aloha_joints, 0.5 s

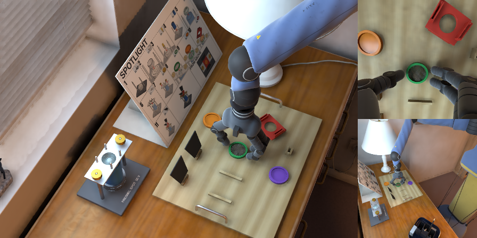R joints 83 62 -122 100 -54 -10 -51, 621 -507 790, -1 0 -100, -100 5 1, 59, tips 0 -41 169, 15 40 171, -15 41 171. Torso joints 857. Base. Camera 406 408 2222, 24 -53 -81, -92 -39 -1
[1.457, 1.087, -2.128, 1.754, -0.934, -0.169, -0.894, 0.39, 0.000, -0.041, 0.169, 0.015, 0.040, 0.171, -0.015, 0.041, 0.171, 0.857, 0.000, 0.000, 0.000]

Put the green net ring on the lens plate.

[1.439, 1.079, -2.128, 1.739, -0.917, -0.172, -0.900, 0.33, 0.000, -0.037, 0.161, 0.015, 0.035, 0.162, -0.015, 0.035, 0.161, 0.857, 0.000, 0.000, 0.000]
